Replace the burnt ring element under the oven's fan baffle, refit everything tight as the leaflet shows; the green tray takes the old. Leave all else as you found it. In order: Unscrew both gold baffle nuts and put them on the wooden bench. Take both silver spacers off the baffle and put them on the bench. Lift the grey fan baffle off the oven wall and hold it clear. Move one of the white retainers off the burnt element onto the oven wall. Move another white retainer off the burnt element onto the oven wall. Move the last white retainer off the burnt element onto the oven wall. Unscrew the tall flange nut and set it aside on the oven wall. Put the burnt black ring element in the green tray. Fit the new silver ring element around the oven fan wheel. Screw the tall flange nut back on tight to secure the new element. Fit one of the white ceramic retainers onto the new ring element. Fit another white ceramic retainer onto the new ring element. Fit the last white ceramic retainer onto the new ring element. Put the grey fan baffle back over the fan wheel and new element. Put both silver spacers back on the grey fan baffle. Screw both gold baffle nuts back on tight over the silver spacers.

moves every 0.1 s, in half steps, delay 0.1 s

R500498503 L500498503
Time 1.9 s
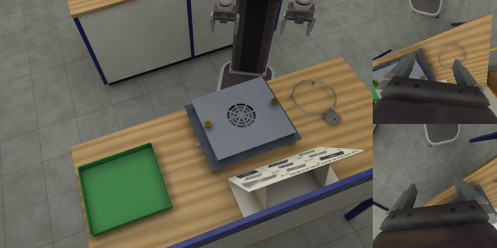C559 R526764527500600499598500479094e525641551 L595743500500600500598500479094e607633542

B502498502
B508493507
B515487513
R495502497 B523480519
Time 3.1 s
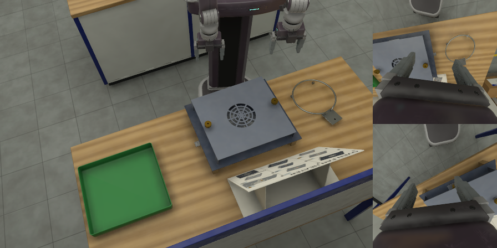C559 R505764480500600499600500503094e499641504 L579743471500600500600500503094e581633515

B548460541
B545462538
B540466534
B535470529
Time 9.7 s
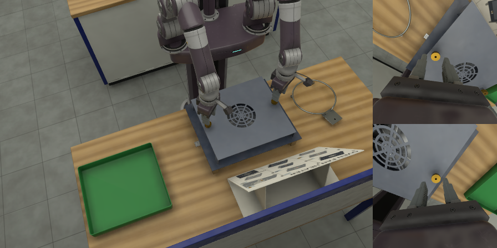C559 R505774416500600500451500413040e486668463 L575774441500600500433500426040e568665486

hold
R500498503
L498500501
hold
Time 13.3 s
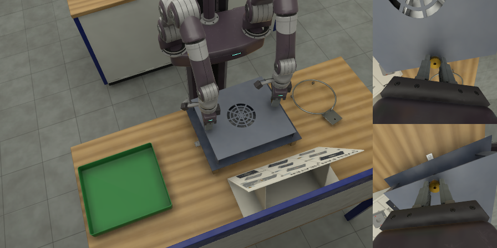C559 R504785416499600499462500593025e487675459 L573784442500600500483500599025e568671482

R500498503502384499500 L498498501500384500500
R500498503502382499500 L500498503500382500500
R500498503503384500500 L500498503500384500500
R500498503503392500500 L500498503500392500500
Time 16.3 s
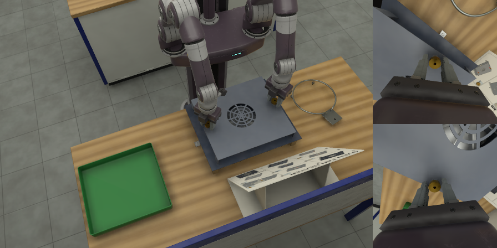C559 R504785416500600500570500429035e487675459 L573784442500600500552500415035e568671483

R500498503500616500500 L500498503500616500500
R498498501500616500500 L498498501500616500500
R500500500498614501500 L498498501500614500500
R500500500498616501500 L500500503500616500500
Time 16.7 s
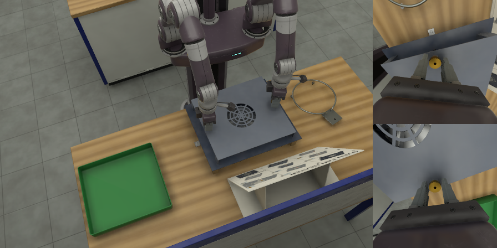C559 R504785416500600500489500401035e487675459 L573784442500600500467500405035e568671483

R500498503498616501500 L501498502498618501500
R500498503498608501500e502494496 L500498500498608501500e503502500
R500498503500566500500 L498498501500566500500
R498498501500522500500
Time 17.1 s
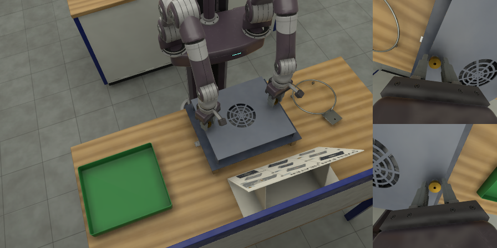C559 R504785416500600500420500440035e487674459 L573784442500600500409500459035e568671483

L500500503500502500500
hold
hold
R500498503500450500465 L500498503500450500465
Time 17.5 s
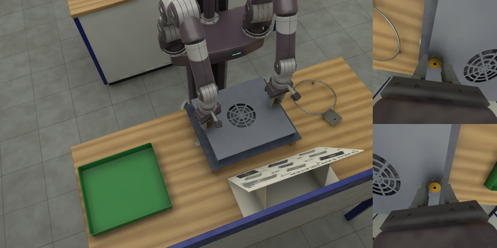C559 R504785416500600500418500443035e487674459 L573784442500600500407500463035e568672483

R500498503499402498500 L500498503500402500500
R500498500499386498500 L498498501500386500500
R498498501502384499500 L500498503500382500500
R498498501502384499500 L500498503500384500500
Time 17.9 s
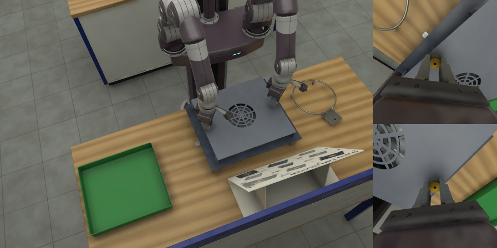C559 R504785416500600500485500401025e487674459 L573784442500600500463500407025e568671483

R498498501502384499500 L500498503500384500500
R498498501502386499500 L500498503500386500500
R498498501502382499500 L500498503502382499500
R498498501502384499500 L500498503502384499500
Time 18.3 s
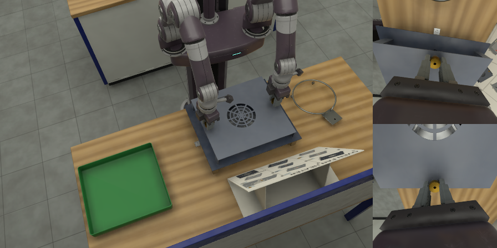C559 R504785416500600500567500426025e487674459 L573784442500600499549500413025e568671483

R498498501502384499500 L500498503502384499500
R498498501502384499500 L500498503500384500500
R498498501502384499500 L500498503500384500500
R498498501500384500500 L500498503500384500500
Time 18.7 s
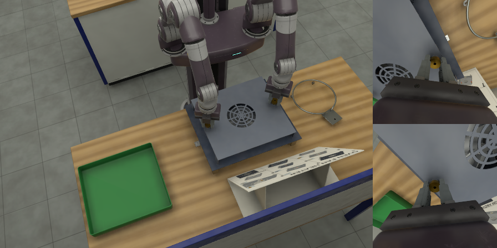C559 R504785416500600500600500495025e487675459 L573784442500600500596500473025e568671483

R498498501500384500500 L500498503500384500500
R498498501500386500500 L500498503500384500500
R498498501502386499500 L500498503500386500500
R498498501502382499500 L500498503500384500500
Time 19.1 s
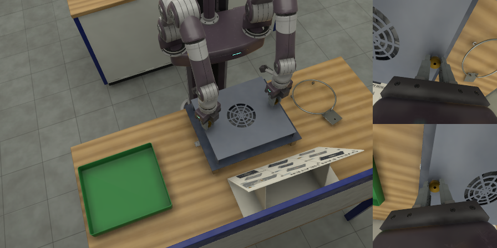C559 R504784416500600500558500581025e487675459 L573784442500600500575500567025e568671483

R498498501502382499500 L500498503500384500500
R498498501502384499500 L500498503500384500500
R498498501502386499500 L500498503500384500500
R498498501502384499500 L500498503500384500500
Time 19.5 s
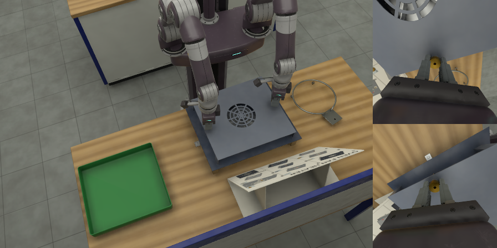C559 R504784416500600500473500596025e487675459 L573784442500600500495500600025e568671483

R498498501500384500500 L500498503500384500500
R498498501500384500500 L500498503500384500500
R498498501502384499500 L500498503500384500500
R498498501502384499500 L500498503500384500500
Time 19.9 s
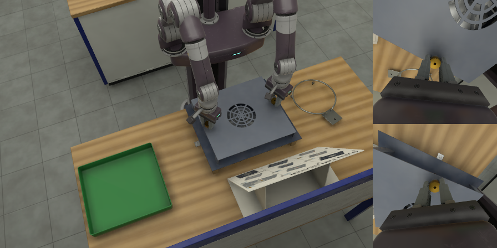C559 R504784416500600500408500539025e487675459 L573784442500600500419500559025e568671483

R498498501500392500500 L500498503500392500500
R498498501500432500500 L500498503500434500500
L500498503500476500500
hold
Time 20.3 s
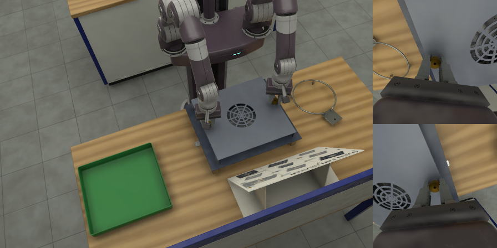C559 R504784416500600500401500488025e487675459 L573784442500600500401500510025e568671483

R498500501500500500500
hold
R498500501500508500510 L500498503500510500510
R498500501500550500500 L500498503500552500500
R500498503500594500500 L498498501500594500500
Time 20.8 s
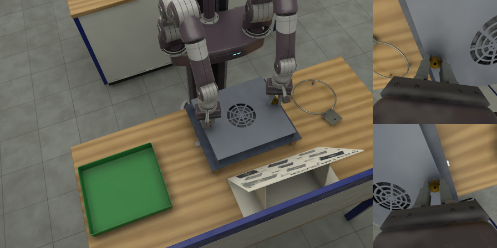C559 R504785416500600500400500496035e487675459 L573784442500600500402500519035e568671483

R501498502498612501500 L498498501500612500500
R501498502498616501500 L498498501500616500500
R500498503500616500500 L500498500501616502500
R498498501500618500500 L500498500501616502500
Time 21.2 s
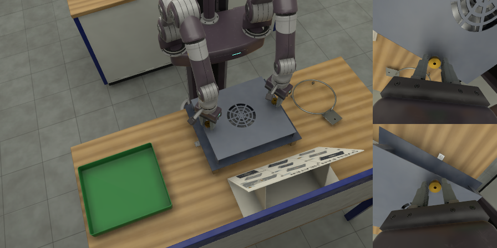C559 R504784416500600500431500572035e487675459 L573784442500600500449500586035e568672483

R498498501498616501500 L500498503498616501500
R500498503498616501500 L500498503498618501500
R500498503500616500500 L500498503500616500500
R500500503500616500500 L498500501500614500500
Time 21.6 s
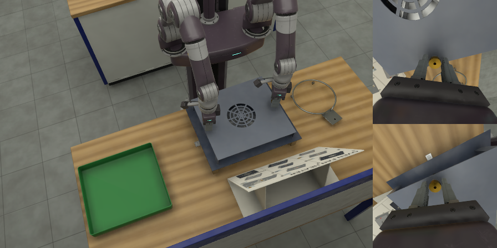C559 R504784416500600500513500599035e487675459 L573784442500600500535500594035e568671483

R498500501500616500500 L498500501500614500500
R498498501500614500500 L498498501500616500500
R500498503500616500500 L500498503500618500500
R500498503500616500500 L500498503500616500500
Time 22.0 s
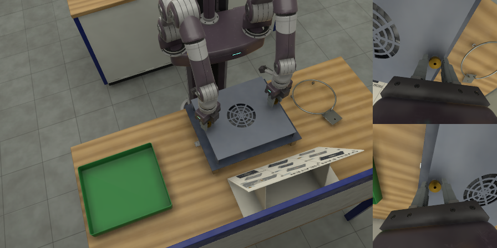C559 R504784416500600500579500561035e487675459 L573784442500600500591500542035e568672483

R500498503500616500500 L501498502500614500500
R498498501500616500500 L500498500500616500500
R498500501500614500500 L498498501500616500500
R500500503498616501500 L498498501500616500500
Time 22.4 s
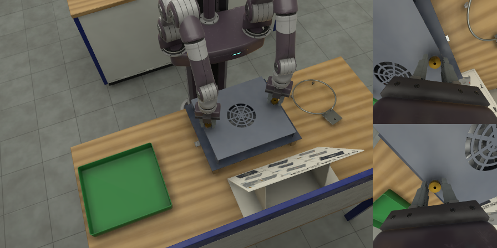C559 R504784416500600500594500466035e487675459 L573784442500600500584500446035e568672483

R501498502498616501500 L500498503500616500500
R501498502500616500500 L500500503500616500500
R498498501500616500500 L500500503500614500500
R498498501500616500500 L498498501498614501500
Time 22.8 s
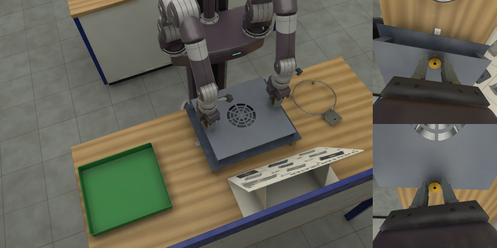C559 R504785416500600500533500406035e487675459 L573784442500600500511500401035e568672483

R500498503498616501500 L498498501498616501500
R500498503498616501500 L500498503500618500500
R498498501498614501500 L500498503500616500500
R500498500500608500500 L498498501498608501500
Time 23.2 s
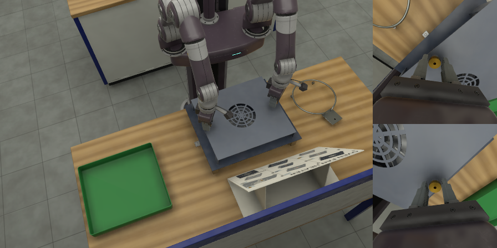C559 R504785416500600500447500415035e487675459 L573784442500600500430500429035e568672483

R501498502500568500500 L498498501498566501500
L501498502500522500500
hold
R498498501
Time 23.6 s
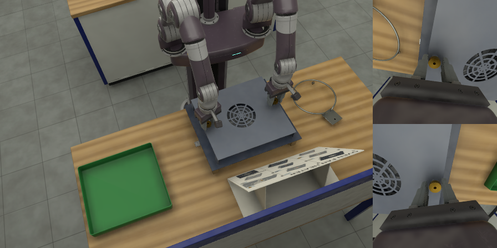C559 R504784416500600500418500443035e487675459 L573784442499600500407500464035e568672483

R498498501500492500465 L498498501500490500465
R498498501500450500500 L498498501499450498500
R500498503499406498500 L498498501499406498500
R500498503499388498500 L498498501500386500500
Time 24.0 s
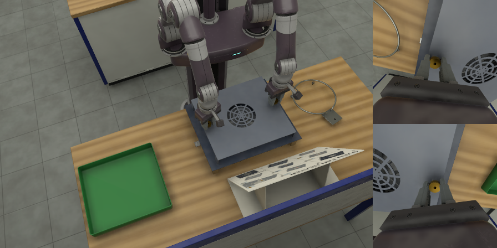C559 R504784416500600500435500424026e487675460 L573784442500600500420500441027e568672483

R500498503502384499500 L498498501500382500500
R500498503502382499500 L498498501500382500500
R498498501502384499500 L498498501500384500500
R498498501502384499500 L498498501500384500500
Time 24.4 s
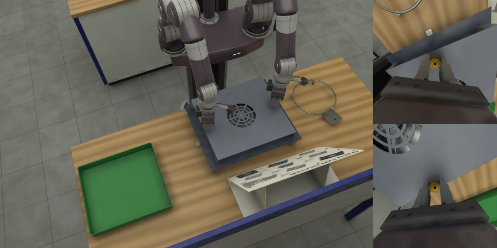C559 R504784416500600500518500402026e487675460 L573784442500600500496500400027e568672483

R498498501502384499500 L498498501500384500500
R498498501502384499500 L498498501500384500500
R498498501500384500500 L498498501500384500500
R498498501500386500500e505496493 L498498501500386500500e500502500
